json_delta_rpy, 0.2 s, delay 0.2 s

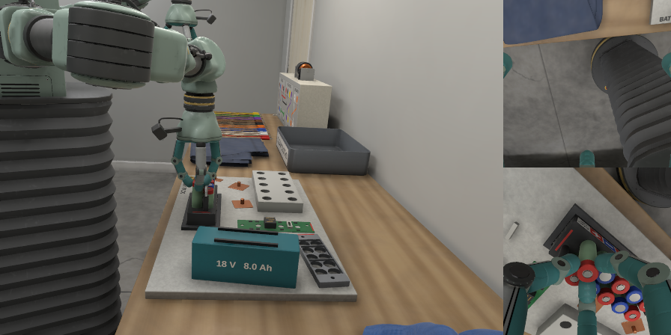R 324 -369 104, 0 0 -100, 25 97 0, 18, tips 0 -16 146, 15 8 146, -15 8 146. L 440 103 330, 0 0 -100, 0 -100 0, 142, tips 0 82 147, 71 -41 147, -71 -41 147. Base. Camera 60 -1074 379, 46 83 -30, 88 -47 6

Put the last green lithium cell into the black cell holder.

{"right": {"grip": 0.15, "thumb": {"thumb_x": 0.0, "thumb_y": -1.0, "thumb_z": -0.1}}}
